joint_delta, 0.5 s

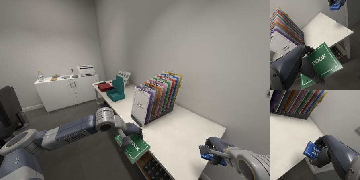R joints 31 36 -29 125 11 -107 16, 475 -234 969, 21 -2 -98, 97 -11 21, 51, tips 13 19 124, 21 85 126, 4 84 125, -13 85 122, -28 84 110. L joints 57 83 -74 119 75 -73 26, 433 130 966, 0 0 -100, -82 58 0, 96, tips 15 17 121, 21 -110 122, 4 -109 124, -12 -109 121, -28 -102 103. Torso joints 508. Base. Head 16 23. Camera 122 25 1405, 88 26 -39, 28 -96 0

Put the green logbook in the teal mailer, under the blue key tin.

R500500500500500500500485t500522495i500496500m501484497r500495499l500500500 L500501501500501500500500t499469506i499516505m500510502r500506501l500500500 B549648454
